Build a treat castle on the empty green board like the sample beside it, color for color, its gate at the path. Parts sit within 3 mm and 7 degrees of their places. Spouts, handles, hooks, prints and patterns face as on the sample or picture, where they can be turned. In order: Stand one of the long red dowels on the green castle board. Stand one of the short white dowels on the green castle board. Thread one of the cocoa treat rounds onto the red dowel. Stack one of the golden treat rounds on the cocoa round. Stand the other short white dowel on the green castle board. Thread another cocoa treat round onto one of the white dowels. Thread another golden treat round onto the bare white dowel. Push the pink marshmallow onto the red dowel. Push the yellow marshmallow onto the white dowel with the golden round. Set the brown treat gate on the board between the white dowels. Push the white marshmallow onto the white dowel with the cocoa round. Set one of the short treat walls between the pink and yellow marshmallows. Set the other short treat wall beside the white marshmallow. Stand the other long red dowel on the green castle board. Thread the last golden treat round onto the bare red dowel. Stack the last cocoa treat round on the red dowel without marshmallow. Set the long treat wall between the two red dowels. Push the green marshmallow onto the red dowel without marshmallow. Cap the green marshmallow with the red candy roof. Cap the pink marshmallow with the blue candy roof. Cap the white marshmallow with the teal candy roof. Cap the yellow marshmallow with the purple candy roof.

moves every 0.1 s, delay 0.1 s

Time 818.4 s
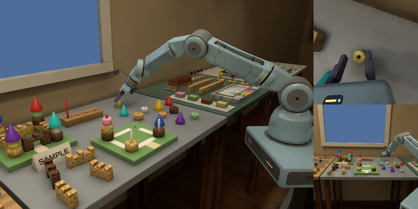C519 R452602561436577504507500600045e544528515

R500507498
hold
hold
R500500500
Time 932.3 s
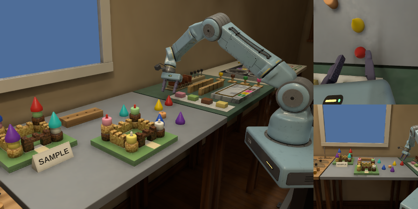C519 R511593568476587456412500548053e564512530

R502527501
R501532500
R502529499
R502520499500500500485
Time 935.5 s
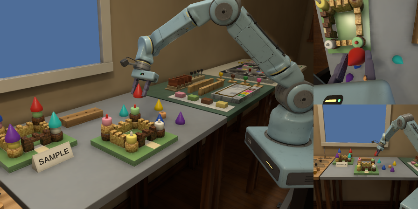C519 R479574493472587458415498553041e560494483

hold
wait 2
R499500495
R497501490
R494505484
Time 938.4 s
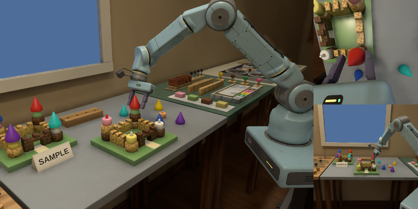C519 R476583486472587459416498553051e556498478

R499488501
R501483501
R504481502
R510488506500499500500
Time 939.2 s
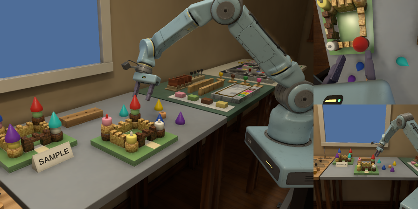C519 R485578492472587458415498553051e562492483

R532528523
R526524517500499499500
R519519513
R511513508
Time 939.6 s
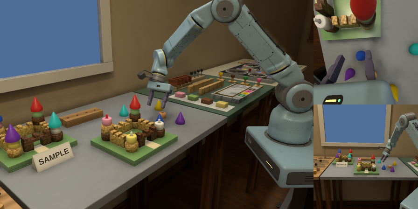C519 R497589501474586457414500551054e562492489

R506508504
hold
R500501500
hold
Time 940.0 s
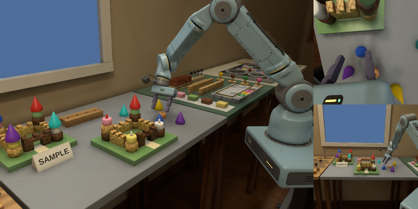C519 R499592502474587457414500551054e562493490

hold
hold
R500508500
R500516500
R500527501
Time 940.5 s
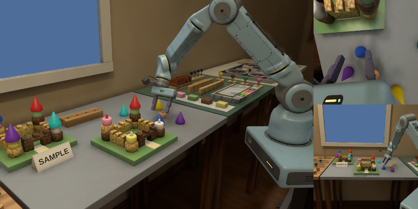C519 R499594502474587457414500551054e561493490

R500532500
R501528499
R502519499500500500484
R502509499
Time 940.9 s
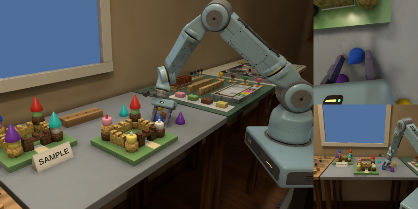C519 R500606502474587457414500551054e556500492

hold
hold
hold
hold
R501500500500500500496
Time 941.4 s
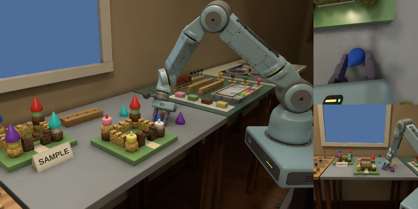C519 R500608502474587457414500551041e555501493

hold
R500500500
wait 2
R500493500
R500483500
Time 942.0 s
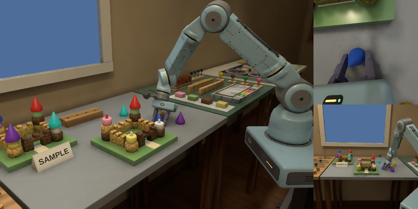C519 R500608502474587457414500551041e555500493

R499470499
R498460499
R497455498
R496453496
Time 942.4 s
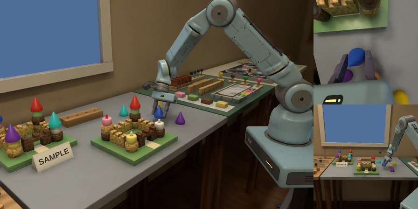C519 R500593502474587457414500551041e562492489

R493452493
R489454489500501500500
R483459484500502500500
R478467479500502500500
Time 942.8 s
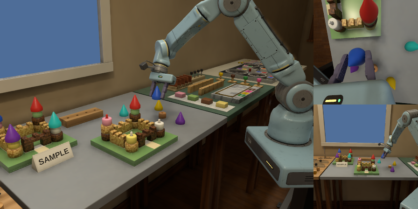C519 R497575499474587457414500552041e569486485

R472481474500503501500
R467494469500504501500
R463501465500505501500
R460504463500506501500
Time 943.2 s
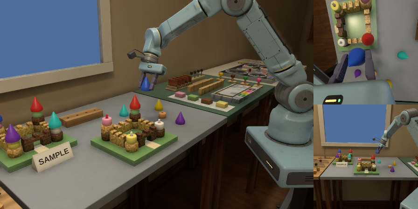C519 R485566488472587459417500556041e567487479

R459506462501508501500
R460509463501509501500
R467513469500507501500
R476515479500505501500
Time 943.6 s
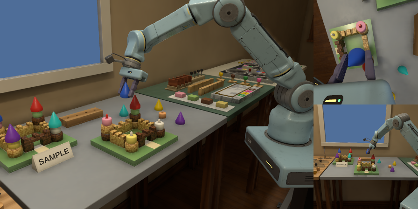C519 R468568471467587463423499564041e558496469

R487513490500503501500
R495509495
hold
hold
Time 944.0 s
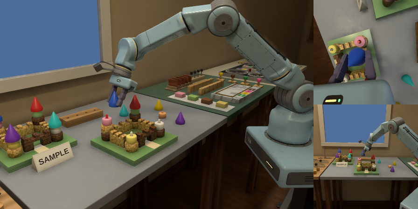C519 R461573465464586464427498568041e554501465

R501500501
hold
hold
hold
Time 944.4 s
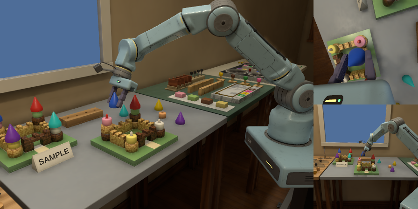C519 R461574465464586464427498568041e554501465

R496500497
R491502493
R487505488
R485508486
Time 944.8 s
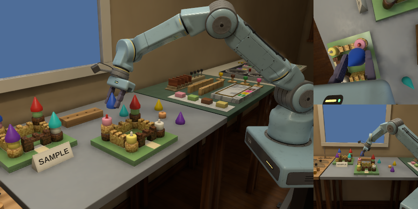C519 R459574463465586464427498568041e552503464

R489509490
R495509496
R499507499500500500500
R500506499
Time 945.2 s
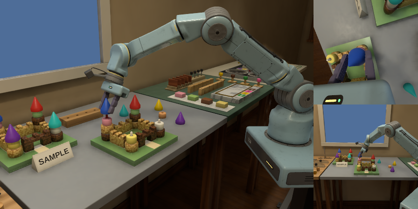C519 R455578459465586464426498568041e549508463

R500507500
R500508500
R499509500
R499509500
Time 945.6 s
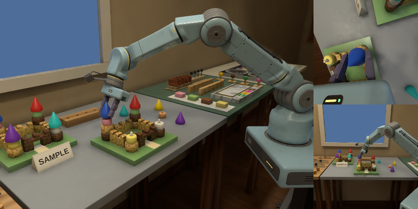C519 R454582459465586464426498568041e548509463

R500506500
R500504501
hold
hold
R499502500
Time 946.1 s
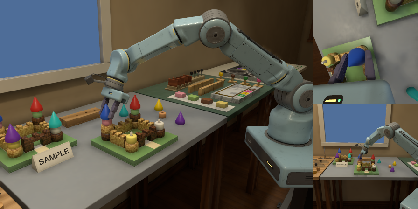C519 R454583459465586464427499568041e547510463

R499501500501500500510
R499500500
R500500500
hold
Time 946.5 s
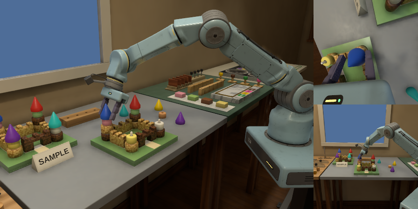C519 R454583459465586464427498568051e547510463

hold
R499498501
R498497502
R498493502
R499487502
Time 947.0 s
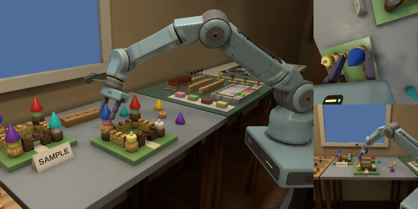C519 R454582460465586464427498568051e547510463

R500478506
R501473512500501500503
R502478522
R502489531
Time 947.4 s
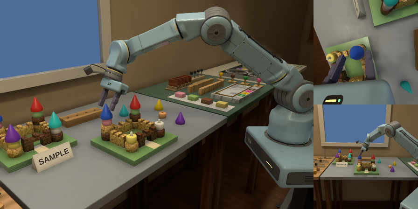C519 R454574462464586465427498568052e549507464

R503501541500501499500
R504510546
R504515548499501500500
R503516549499502500500
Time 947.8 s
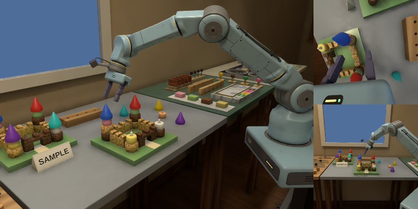C519 R455573479465587465428499569054e548507473

R504517549
R504517548500501500500
R504516548500502500500
R504517548
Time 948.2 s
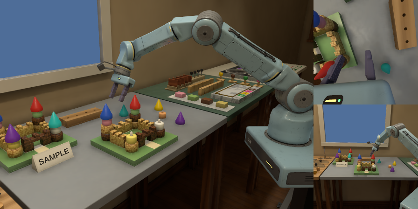C519 R457580500464587465429499571054e546511486

R503517549500502500500
R503517546
R503515539499501500500
R502514530
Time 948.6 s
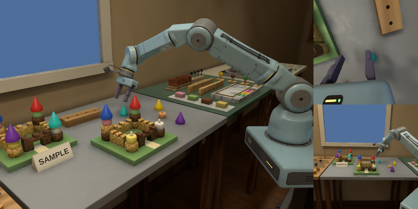C519 R459587521463587466431499572054e544518499

R501511518
R501507507
hold
R500500501
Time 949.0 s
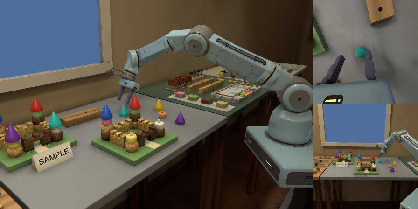C519 R459592530463586465431500573054e543523505

hold
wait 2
R501507501
R501516502
R501526502
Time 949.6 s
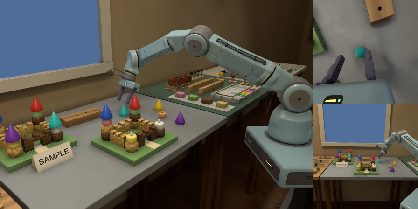C519 R460594531463586465431500573054e542524506

R501532500
R501529499e494514498
R501519498500501500484
R501509498
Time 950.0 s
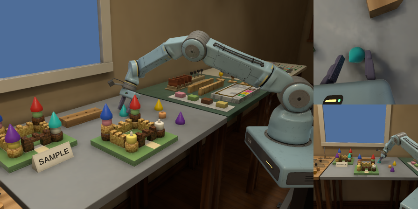C519 R460605531463586465431500573054e540529506

hold
R501501500
hold
hold
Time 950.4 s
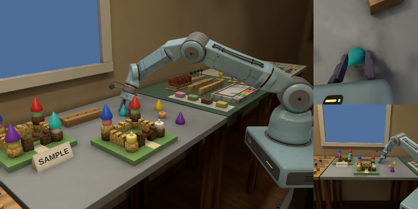C519 R460607530463586466432500573041e540530505

R500500500500500500495
hold
hold
R500494499
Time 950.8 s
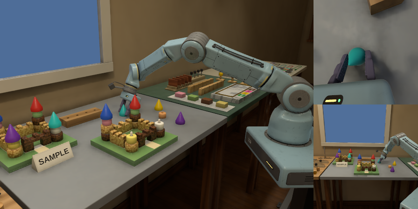C519 R460607530463586466432500573041e540529505

R502488497
R508480489500499500500
R515477480
R522477471501499500500
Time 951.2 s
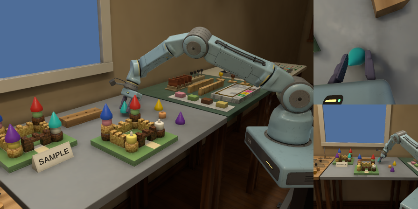C519 R464600526463586465431500573041e543521501

R527480464
R529483461500499500500
R530484461
R530485462500499499500
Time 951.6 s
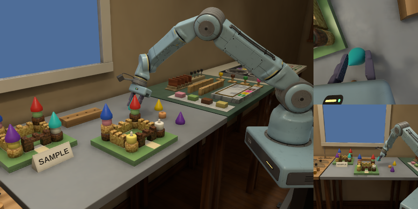C519 R474593512463586466431499572041e550507493

R530485461501498499500
R529485461
R530485461500499500500
R530485461500499500500
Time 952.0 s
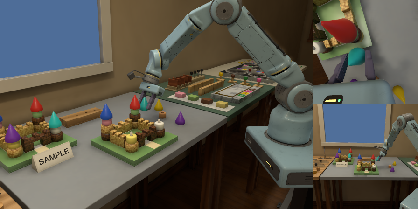C519 R489585493463586466430498571041e564490480

R529487462
R524490468500499500500
R519494474
R512498484
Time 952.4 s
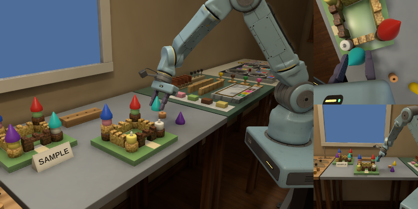C519 R499581480463586465429498570041e573483475

R506500492
R502501497500499500500
hold
hold
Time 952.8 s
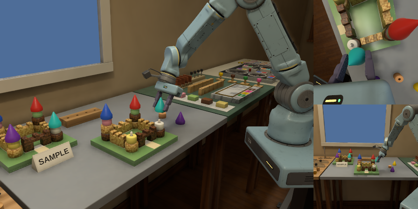C519 R501581476464586465428498570041e576481473

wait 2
R499501495
R499502489
R498504482499500499500
R498506479
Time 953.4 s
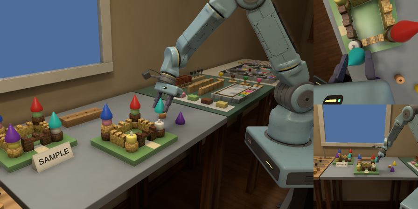C519 R501582473464586465428498570041e575482471

R498508485499500500500
R500509493
R500507499
R500506500
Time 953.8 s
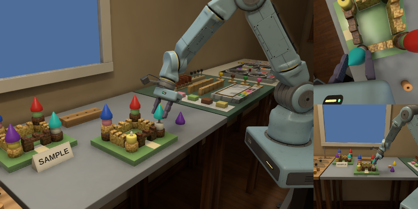C519 R500585468464586464428499570041e573483470

R500507500
R499509500
R499509500
R499508500
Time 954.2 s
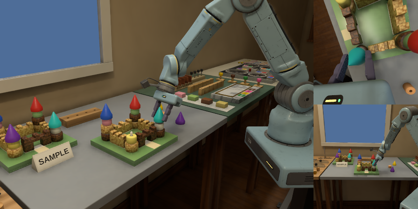C519 R500588468464586464428500570041e571484470

R500505500
R500505499
R500506499
hold
hold
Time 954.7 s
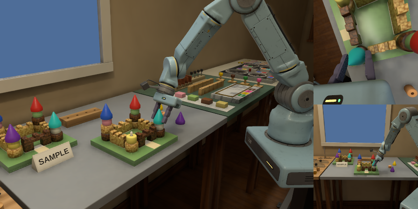C519 R500589468464586463428500570041e570485471

R499503500
R499501501501500499510
R499500501
hold
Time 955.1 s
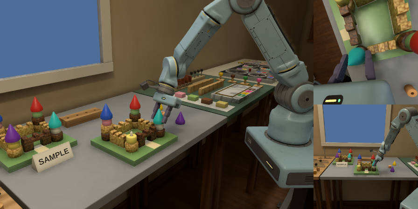C519 R500590468465586463428500570044e570485471

hold
hold
R499499501
R498497502
R499493502
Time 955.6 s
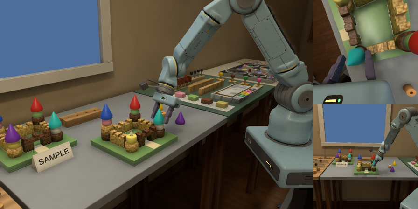C519 R499589468465586464428500570051e570485470

R502489504
R507488511500499500500
R511490521500498500503
R517497532500497500500
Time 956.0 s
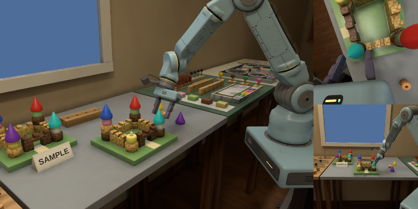C519 R501585472465586463428500569051e573483471

R522503540500496500500
R524507544500495500500
R524509544500495500500
R524510543500496500500
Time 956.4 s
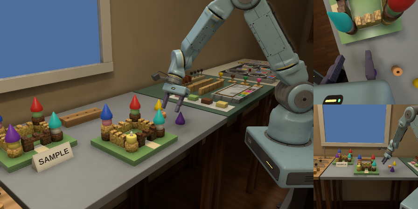C519 R512587492468586461423500564054e575482483

R524510543500496500500
R519510535500497499500
R514510527500498499500
R509508516500498500500
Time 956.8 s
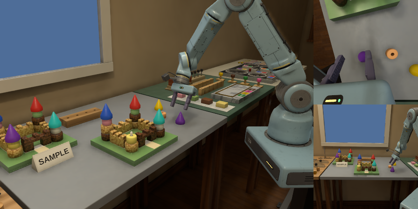C519 R520591506470586460420500560054e575483491

R505505508
R502503503
R500501501
hold
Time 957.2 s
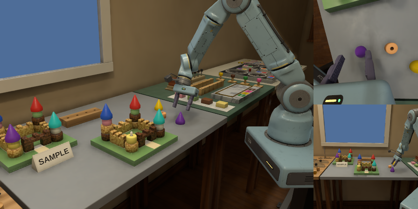C519 R522593510470586459419500559054e574484495

hold
hold
R500507500
R500516500
R500526500
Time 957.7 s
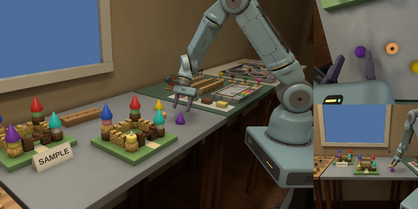C519 R522596510470586459419500559054e572486496

R500532500
R501528499
R502519498500500500484
R502509499
